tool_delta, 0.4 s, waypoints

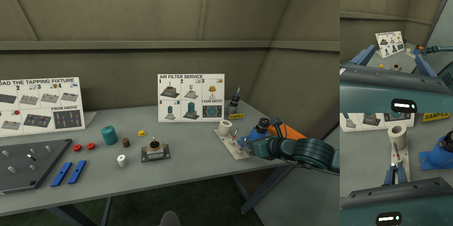R 317 375 346, -24 62 75, 95 0 31, 9. L -278 62 160, 67 7 74, 73 12 -68, 110. Base. Head 0 33. Camera 446, 0 54 84, 100 0 0

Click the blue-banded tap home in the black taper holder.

R611504412499500501491 L500500500 B500500500
